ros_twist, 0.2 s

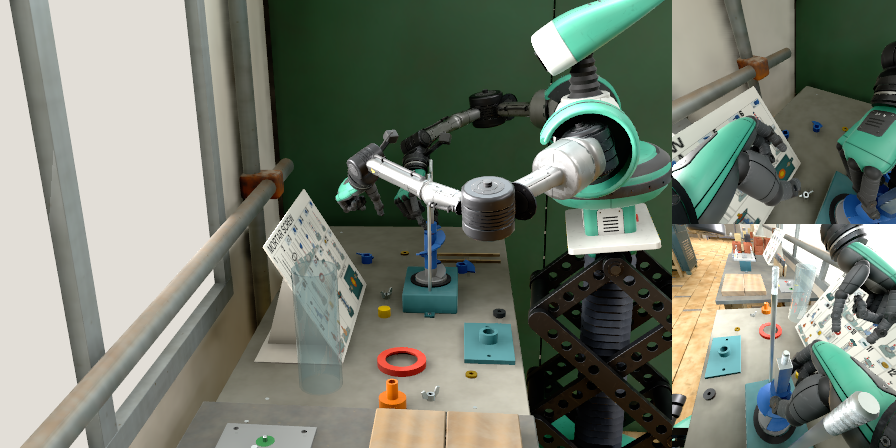R 390 38 199, -45 23 -87, 44 90 1, 14, tips 15 26 124, 15 66 125, 7 45 65, -10 42 58, -21 41 52. L 521 99 250, -27 -46 -84, -85 53 -2, 26, tips 15 -18 125, 15 -75 126, 6 -43 74, -10 -40 66, -21 -39 60. Base. Camera 146 1784 795, 25 -91 -32, -97 -25 -5

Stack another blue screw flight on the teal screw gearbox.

right_twist: {linear: {x: 0.000, y: 0.000, z: -0.010}, angular: {x: 0.00, y: 0.00, z: 0.00}}
right_gripper: {position: 0.000}
right_thumb: {thumb_x: 0.000, thumb_y: 0.000, thumb_z: 0.000}
right_index: {index_x: 0.000, index_y: 0.000, index_z: 0.000}
right_middle: {middle_x: 0.000, middle_y: 0.000, middle_z: 0.000}
right_ring: {ring_x: 0.000, ring_y: 0.000, ring_z: 0.000}
right_little: {little_x: 0.000, little_y: 0.000, little_z: 0.000}
left_twist: {linear: {x: 0.000, y: 0.000, z: 0.000}, angular: {x: 0.00, y: 0.00, z: 0.00}}
left_gripper: {position: 0.026}
left_thumb: {thumb_x: 0.000, thumb_y: 0.000, thumb_z: 0.000}
left_index: {index_x: 0.000, index_y: 0.000, index_z: 0.000}
left_middle: {middle_x: 0.000, middle_y: 0.000, middle_z: 0.000}
left_ring: {ring_x: 0.000, ring_y: 0.000, ring_z: 0.000}
left_little: {little_x: 0.000, little_y: 0.000, little_z: 0.000}
cmd_vel: {linear: {x: 0.000, y: 0.000}, angular: {z: 0.00}}
